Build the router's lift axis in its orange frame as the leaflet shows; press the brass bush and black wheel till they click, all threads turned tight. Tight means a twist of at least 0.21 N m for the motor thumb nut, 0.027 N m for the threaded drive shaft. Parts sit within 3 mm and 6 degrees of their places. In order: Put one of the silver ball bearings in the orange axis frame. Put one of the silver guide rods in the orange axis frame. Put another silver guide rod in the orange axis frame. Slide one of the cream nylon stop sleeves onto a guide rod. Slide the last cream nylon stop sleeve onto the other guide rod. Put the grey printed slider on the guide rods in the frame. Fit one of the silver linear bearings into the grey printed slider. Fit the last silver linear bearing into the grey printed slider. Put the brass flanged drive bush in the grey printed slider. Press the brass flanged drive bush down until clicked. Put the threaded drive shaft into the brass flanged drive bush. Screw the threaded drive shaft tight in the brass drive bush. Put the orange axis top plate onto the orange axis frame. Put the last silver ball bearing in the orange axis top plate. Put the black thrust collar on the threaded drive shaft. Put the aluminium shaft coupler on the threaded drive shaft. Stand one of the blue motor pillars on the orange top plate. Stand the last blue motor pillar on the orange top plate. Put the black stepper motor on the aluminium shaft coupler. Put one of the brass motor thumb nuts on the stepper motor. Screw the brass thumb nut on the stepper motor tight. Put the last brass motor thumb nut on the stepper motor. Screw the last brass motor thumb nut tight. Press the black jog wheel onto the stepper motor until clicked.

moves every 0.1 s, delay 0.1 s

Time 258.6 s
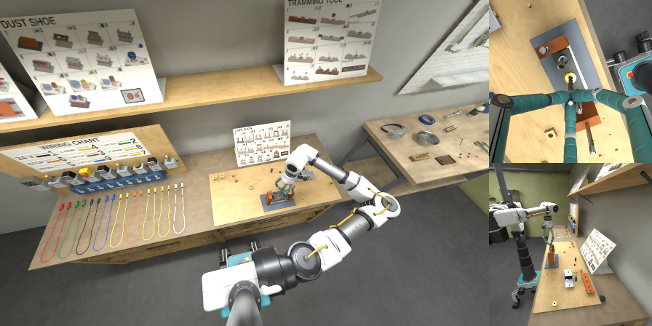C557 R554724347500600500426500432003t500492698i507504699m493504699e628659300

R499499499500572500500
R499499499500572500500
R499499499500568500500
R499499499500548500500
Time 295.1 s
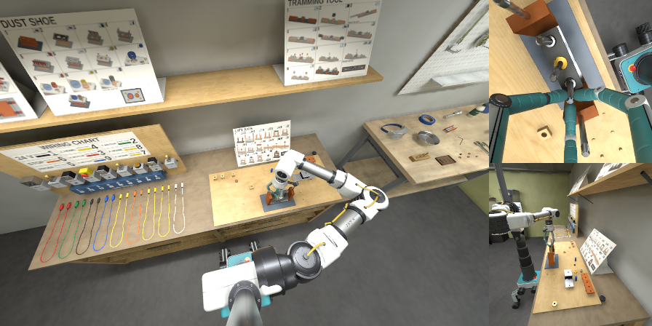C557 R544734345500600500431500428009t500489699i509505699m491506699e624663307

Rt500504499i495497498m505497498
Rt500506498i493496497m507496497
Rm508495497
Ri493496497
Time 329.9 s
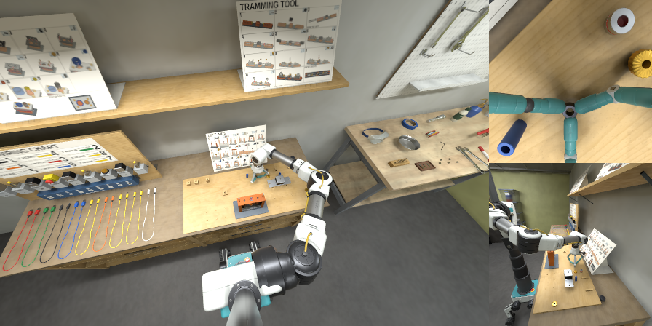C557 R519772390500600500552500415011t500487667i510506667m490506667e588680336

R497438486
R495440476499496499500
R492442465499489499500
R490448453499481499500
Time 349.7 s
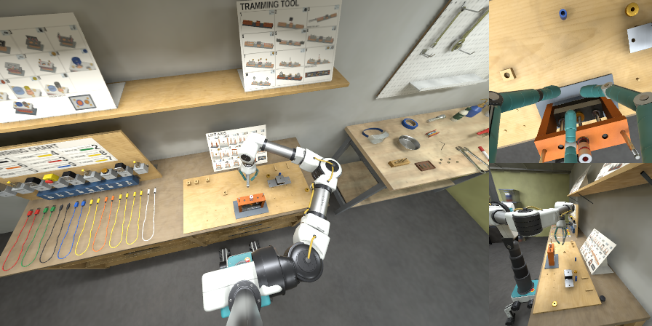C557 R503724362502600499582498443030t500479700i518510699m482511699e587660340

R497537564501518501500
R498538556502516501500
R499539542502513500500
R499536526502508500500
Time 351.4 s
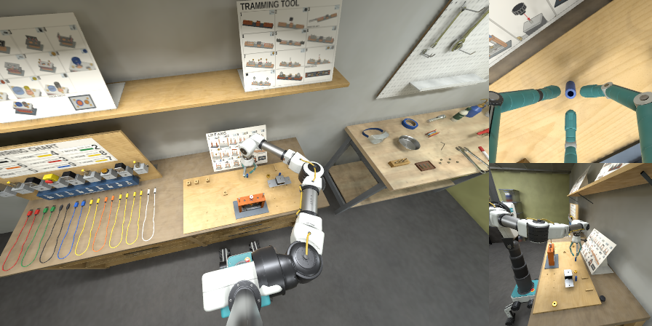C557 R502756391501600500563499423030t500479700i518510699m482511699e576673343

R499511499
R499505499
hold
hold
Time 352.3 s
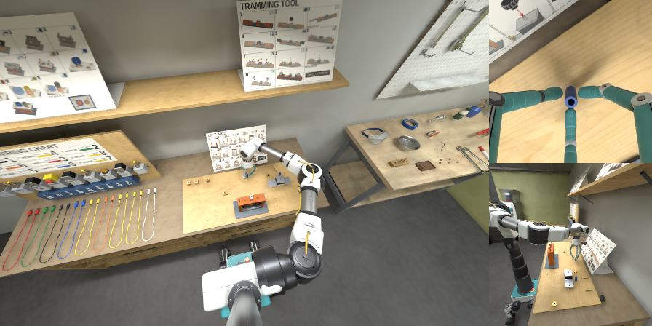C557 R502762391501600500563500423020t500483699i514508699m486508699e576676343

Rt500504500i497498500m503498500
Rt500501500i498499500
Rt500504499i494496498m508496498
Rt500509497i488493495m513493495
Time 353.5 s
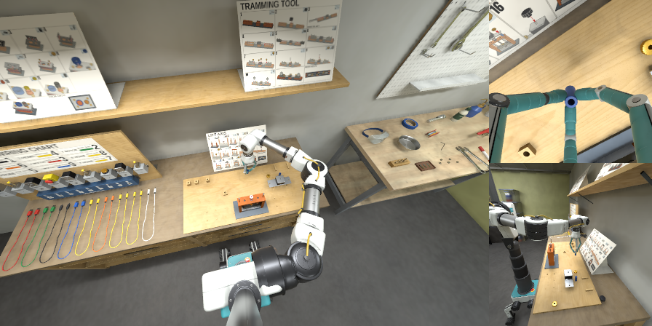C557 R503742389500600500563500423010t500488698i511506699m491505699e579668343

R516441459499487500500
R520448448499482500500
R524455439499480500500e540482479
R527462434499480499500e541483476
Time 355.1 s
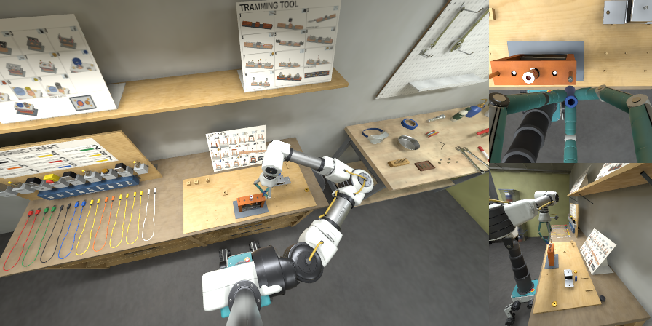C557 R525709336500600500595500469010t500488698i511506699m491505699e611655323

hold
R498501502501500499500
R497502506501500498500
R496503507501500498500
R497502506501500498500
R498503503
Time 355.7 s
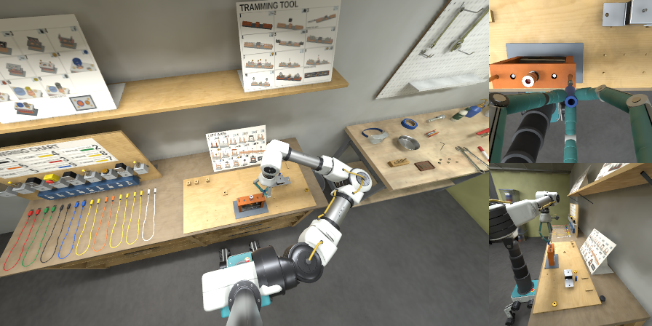C557 R525709338501600500595499469010t500488698i511506699m491505699e609655325

R499504500501500499500
R499506499
R499507498i484492493
R499505498
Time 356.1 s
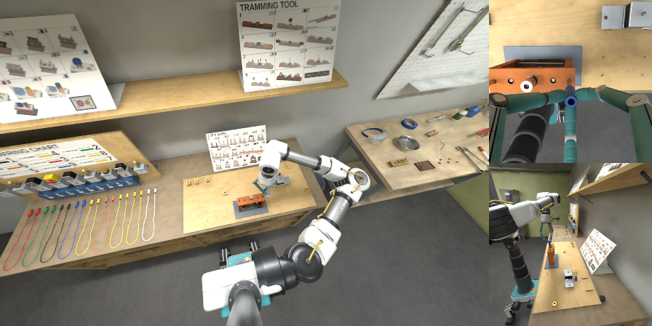C557 R525711339502600501595498469010t500488698i511506699m491505699e609655325

hold
R499500499
hold
hold
R499510498
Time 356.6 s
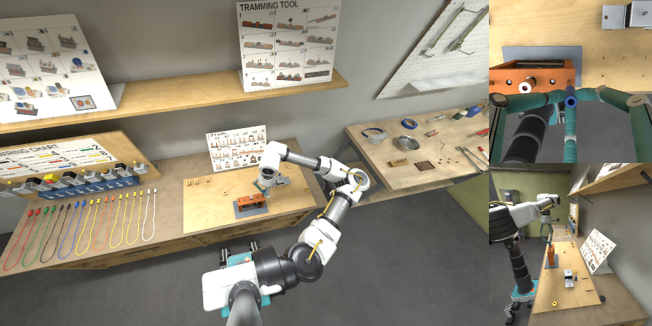C557 R525713339502600501595498469010t500488698i511506699m491505699e609656325

R499520498
R499526498
R499524499
R498520499e506504495
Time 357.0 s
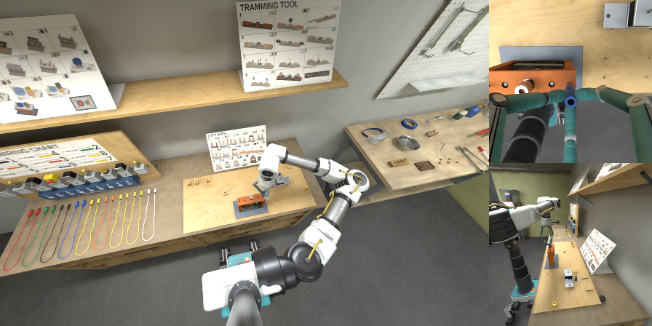C557 R525718339502600501595498469010t500488698i511506699m491505699e609658325

R499516498e505502495
R499510498e504502496
hold
hold
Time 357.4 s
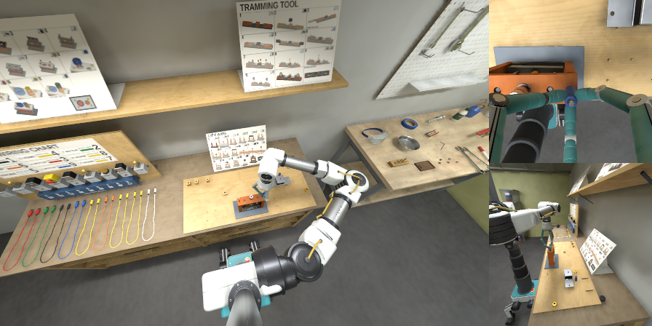C557 R525724339502600501595498469010t500488698i511506699m491505698e610659324

hold
hold
Rt500506498i488494495m511496496
R499498499t500502500i496498499m504499499
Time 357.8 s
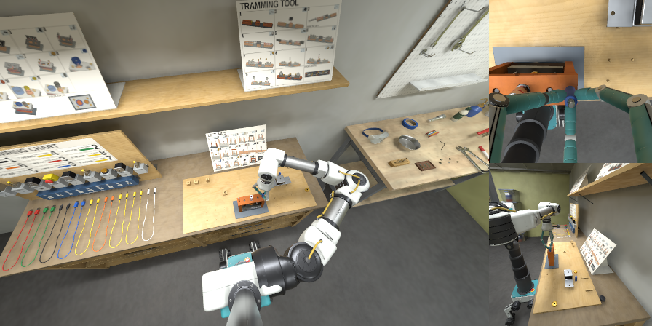C557 R525724338502600501595498469010t500488698i511506699m491505698e610659324

Rt500499500i501500500m499500500
Rt500499500i501501500m499501500
Rt500498500i501501500m499501500
Rt500498500i501501500m498501500
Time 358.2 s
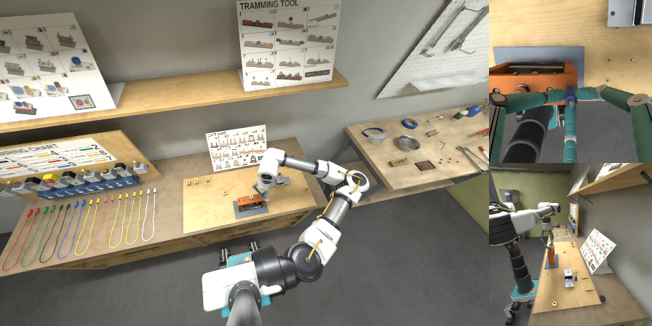C557 R525724339502600501595498469014t500486698i513507699m490506699e610659324

Rt500494500i504503500m494503500
Ri505503500m493504500
hold
Rt500498501
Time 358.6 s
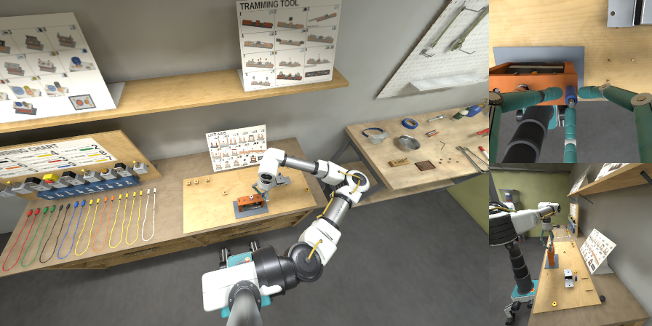C557 R525723339502600501595498469025t500481698i516509699m484509699e610659324

R499497499
R499489499
R500478501
R505465507500501500500
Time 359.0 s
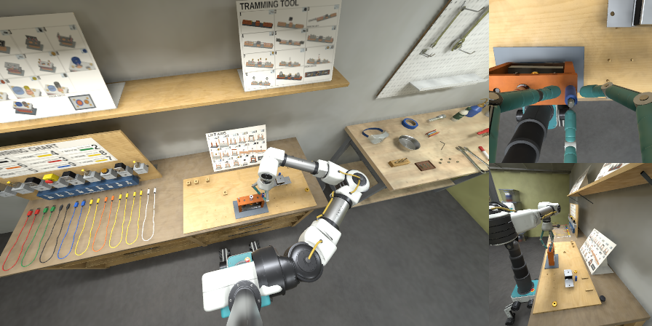C557 R525723339502600501595498469029t500479699i518510699m482510699e610659324

R511460516500505500500
R519471527500518500500
R525491537500530500500
R530514544500538501500
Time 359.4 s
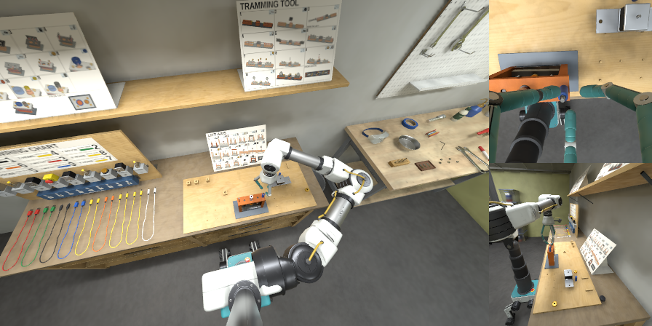C557 R528712344502600501593498462029t500479699i518510699m482510699e611655323

R533531549500540501500
R535540551501539500500
R535543551501538500500e510511489
R535544551501537500500
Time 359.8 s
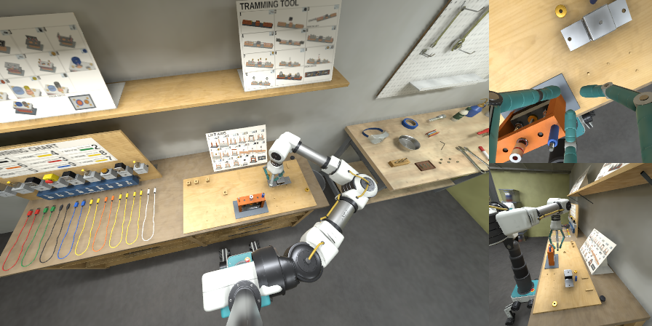C557 R539719360501600499567499426029t500479699i518510699m482510699e615658319

R534544551501537500500
R535544550501536500500
R533542549502535500500
R530537544502532500500
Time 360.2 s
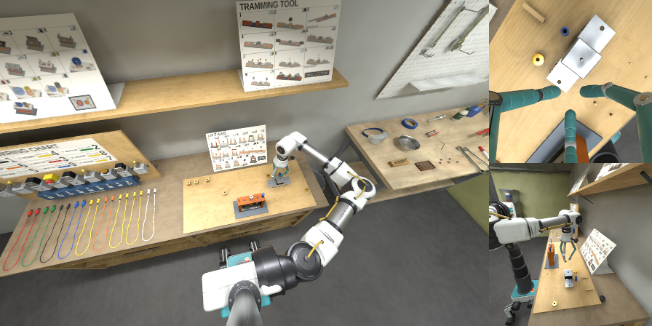C557 R550735377500600498530498405029t500479699i518510699m482510699e615662318

R525531537502527500500
R518523527502520500500
R512516518501514499500
R506508509501508499500
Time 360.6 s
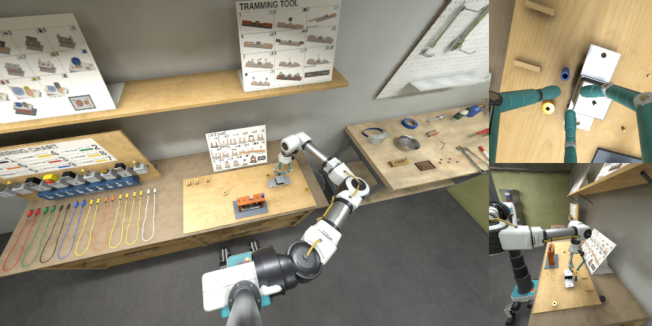C557 R559747391500600499497499400029t500479699i518510699m482510699e613666320

hold
R500499500501501500500
hold
hold
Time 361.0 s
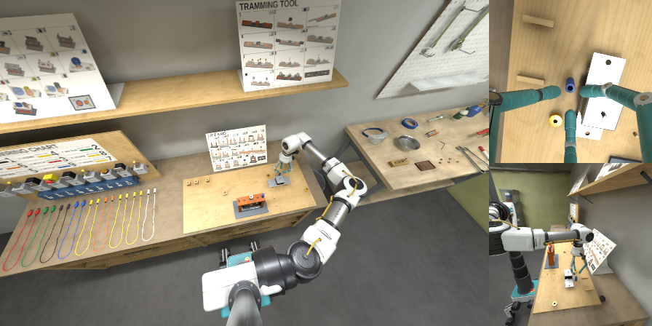C557 R561749394500600499490500401029t500479699i518510699m482510699e612667321

hold
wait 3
R499507499
R500516499
R500525498
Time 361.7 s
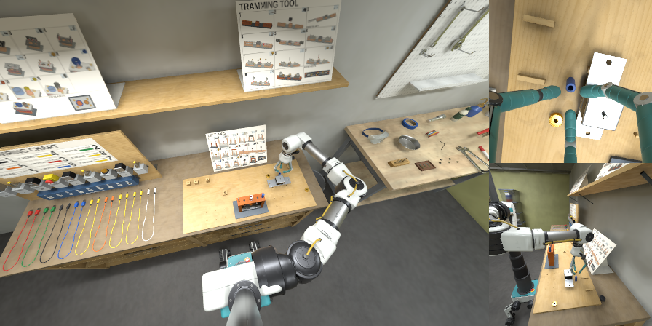C557 R561749394500600500490500401029t500479699i518510699m482510699e612667321

R500528498
R499526498
R499520499
R499512499
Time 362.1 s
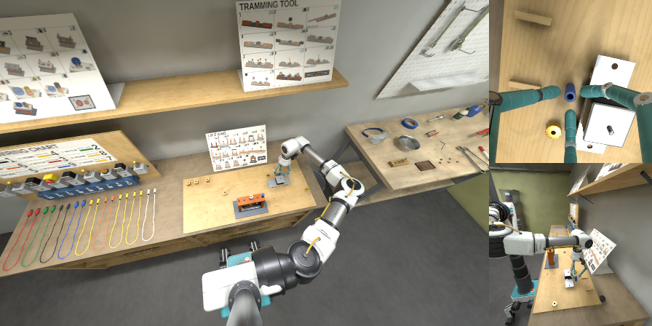C557 R561758394500600500490500401029t500479699i518510699m482510699e611671321

hold
hold
hold
hold
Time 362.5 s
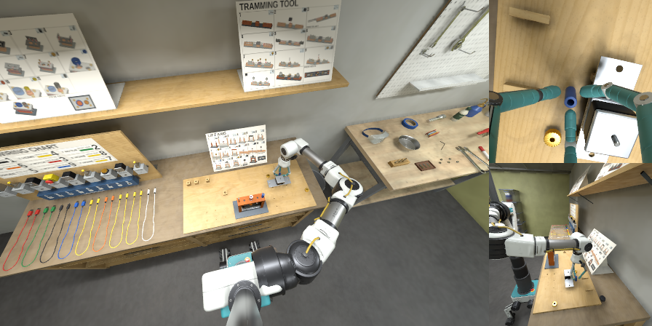C557 R561762394500600500490500401029t500479699i518510699m482510699e611672321

Rt500505500i496498500m504498500
Rm508495500
Rt500505500i496498500m503498500
Rt500505500i496498500m503498500
Rt500505500i496498500m502499500
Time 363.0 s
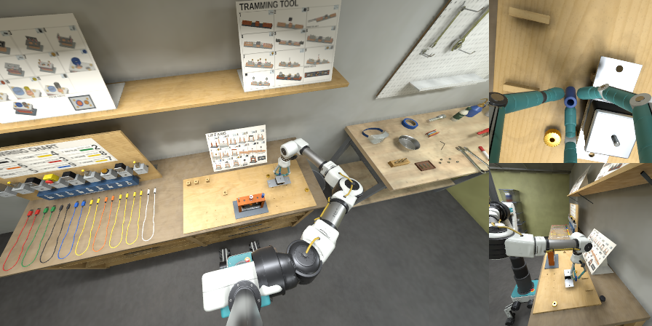C557 R561762394500600500490500401018t500485699i514508699m487507699e611672321

Rt500501500i499499500m502499500
Rt500505498i493496498m507496498
Rt500510496i488493495m513493495
Rt500512496i485492494m515492494
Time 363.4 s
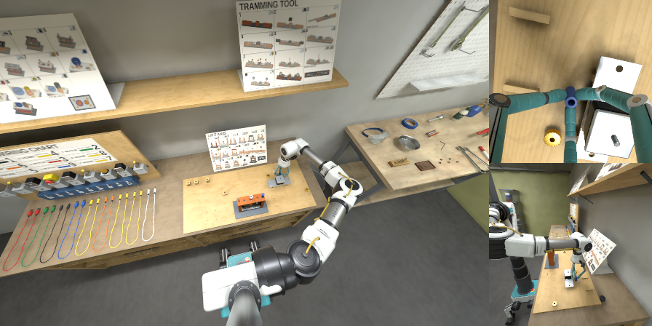C557 R561762394500600500490500401012t500488699i511506699m489506699e611672321

Rt500510496i486492494
R499492498m514492494
R498482498t500509497
R496466496m515491494
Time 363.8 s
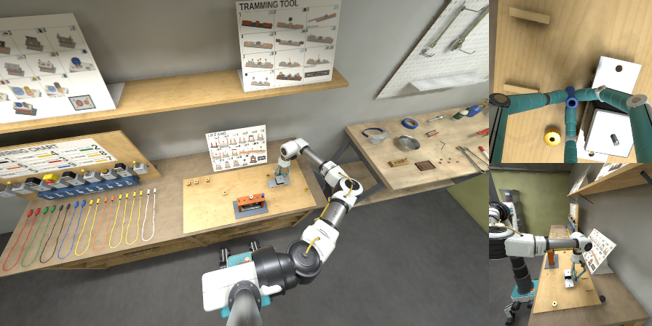C557 R561761393500600500490500401010t500490698i510506699m490506699e611672321

R492452493e505482498
R485443486500496500500
R477440479500490500500
R467445469500481500500
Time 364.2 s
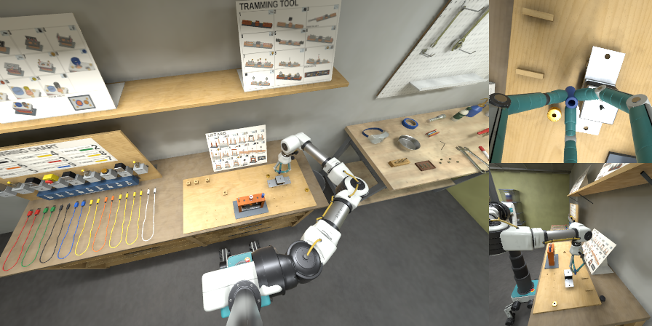C557 R558745391500600500492500400010t500489698i511506699m490506699e612666320

R457452461500474500500
R450460454499470500500
R446466450499469500500
R444470448499469500500
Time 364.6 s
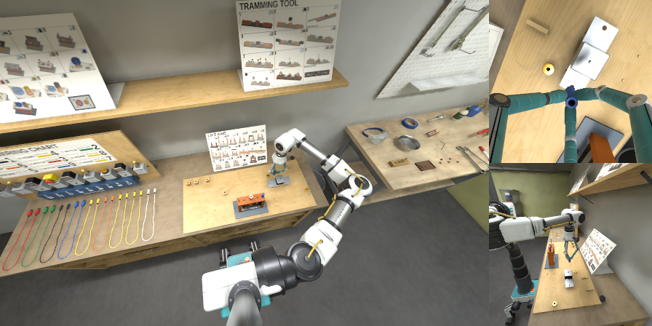C557 R544730378500600501521501402010t500489698i511506699m490506699e613662321

R444471448499469500500e486491514
R443472447499469500500e481491518
R443473447499469500500e476489521
R443473447499470500500i485493494
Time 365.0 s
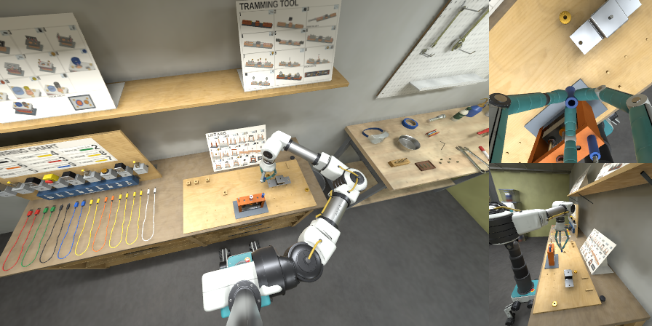C557 R525720361500600501555501416010t500489698i511506699m490506699e608658326

R444472447499470500500
R444473447499470500500
R445473448500470500500
R448475452500471500500
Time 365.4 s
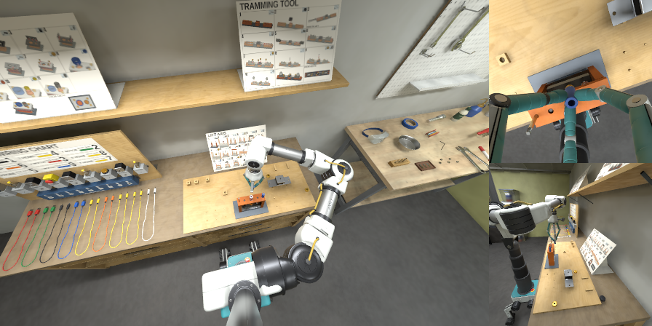C557 R507712344500600500580500440010t500489698i510506699m490506699e595655335

R454479456500474500500
R464488466499480500500
R477499477499487501500
R488506488
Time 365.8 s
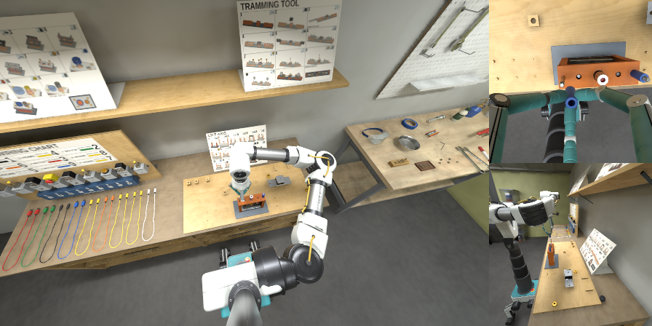C557 R493706330500600501594500465010t500489698i510506699m490505699e579651343

hold
hold
hold
Rt500508497m516493493
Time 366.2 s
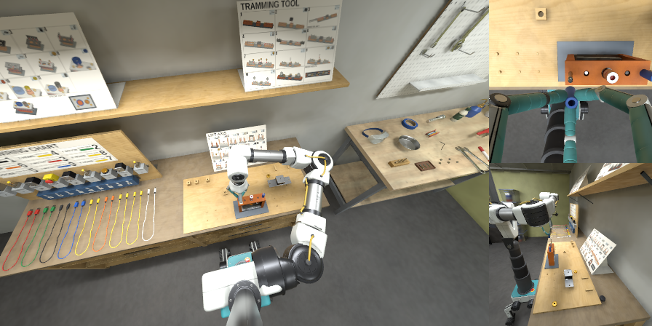C557 R492708328500600500595500469010t500489698i510506699m490505699e577652344

hold
hold
R497501502500500498500
R496502506500500497500
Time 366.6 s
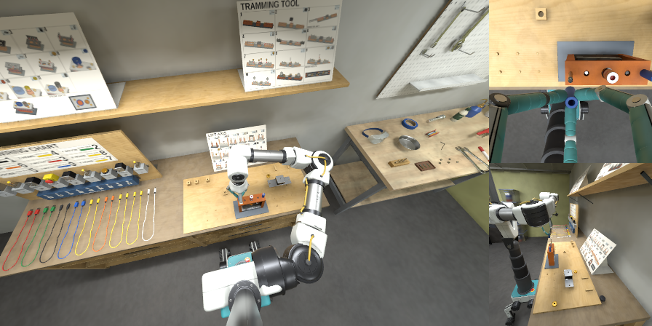C557 R491708329499600500595500469010t500489698i511506699m490506698e577652344

R495503508500500497500
R496502506
R498504503
R499505500
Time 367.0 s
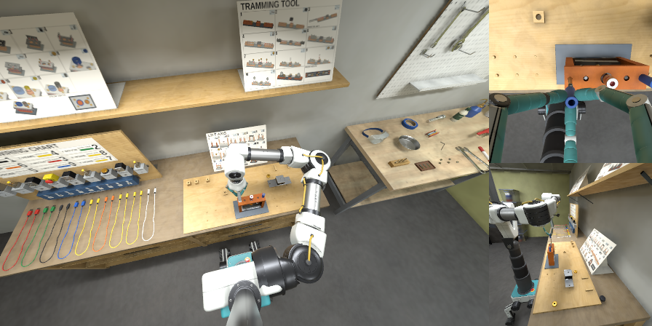C557 R491709331502600500595498469010t500489698i511506699m490506698e575652345

R499507499
R499507499
hold
R499502498
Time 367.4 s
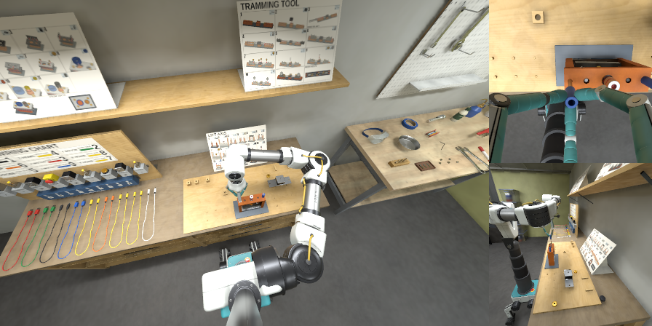C557 R491711331502600500595498469010t500489698i511506699m490506698e575654345

hold
hold
hold
R499499499500500499500
